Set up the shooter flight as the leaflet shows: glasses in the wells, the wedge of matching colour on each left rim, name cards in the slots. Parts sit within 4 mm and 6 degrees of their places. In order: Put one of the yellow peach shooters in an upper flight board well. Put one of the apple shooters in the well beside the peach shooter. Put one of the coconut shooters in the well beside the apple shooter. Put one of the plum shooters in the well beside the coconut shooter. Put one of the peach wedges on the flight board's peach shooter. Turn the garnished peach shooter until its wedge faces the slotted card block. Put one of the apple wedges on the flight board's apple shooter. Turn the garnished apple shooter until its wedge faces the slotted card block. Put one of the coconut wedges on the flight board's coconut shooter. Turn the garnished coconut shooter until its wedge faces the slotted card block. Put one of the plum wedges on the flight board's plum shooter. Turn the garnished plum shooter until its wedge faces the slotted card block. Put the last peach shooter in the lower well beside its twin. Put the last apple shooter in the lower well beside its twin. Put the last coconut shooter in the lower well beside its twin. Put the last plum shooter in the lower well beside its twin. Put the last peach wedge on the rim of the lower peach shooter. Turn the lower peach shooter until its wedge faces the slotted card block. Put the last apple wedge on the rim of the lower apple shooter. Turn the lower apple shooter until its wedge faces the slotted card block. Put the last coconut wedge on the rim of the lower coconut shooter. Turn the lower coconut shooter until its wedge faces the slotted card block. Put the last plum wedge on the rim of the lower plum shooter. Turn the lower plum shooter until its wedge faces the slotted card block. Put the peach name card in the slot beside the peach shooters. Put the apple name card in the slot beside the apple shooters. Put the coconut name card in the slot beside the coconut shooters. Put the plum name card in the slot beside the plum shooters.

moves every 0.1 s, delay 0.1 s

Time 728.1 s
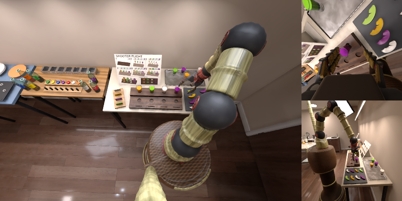C564 R575713380463592512561534429086e573559323

R518505494499535517500
R518506494499535518500
R519506495499535518500
R518508494499534517500
R518508495499535517500
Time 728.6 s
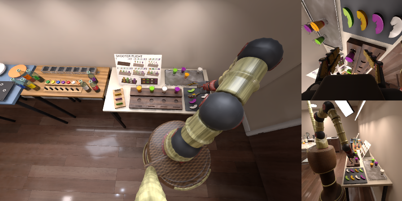C564 R585717378451578539491540409086e589568318

R518509494499535517500
R518511494499535517500
R518513495499535517500
R517517495499534517500
R514520495500531515500
